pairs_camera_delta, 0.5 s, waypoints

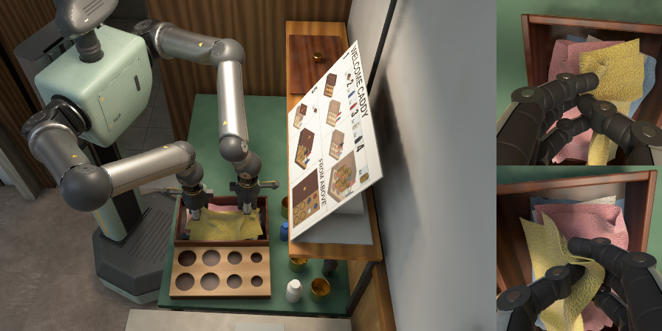R -160 147 1370, 0 54 84, 0 -84 54, 0, tips 0 -4 141, 23 -1 143, 0 12 148, -23 1 143. L -3 127 1369, -1 55 84, 0 84 -55, 0, tips 0 7 142, 23 7 142, 0 -7 149, -23 7 143. Base. Camera 2065, 0 -62 -78

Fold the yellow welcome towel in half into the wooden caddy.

R: position x=+1 y=-2 z=+11 rotation rx=+3.0 ry=+0.1 rz=-0.1 thumb thumb_x=+0 thumb_y=+9 thumb_z=-5 index index_x=+0 index_y=+0 index_z=-1 middle middle_x=+0 middle_y=-14 middle_z=-5 ring ring_x=+0 ring_y=-1 ring_z=+0 | L: position x=+1 y=+0 z=+13 rotation rx=+2.5 ry=+0.1 rz=-0.1 thumb thumb_x=+0 thumb_y=-12 thumb_z=-6 index index_x=+0 index_y=+0 index_z=+0 middle middle_x=+0 middle_y=+18 middle_z=-8 ring ring_x=+0 ring_y=+3 ring_z=-2 | base forward=+0 left=+0 turn_left=+0.0
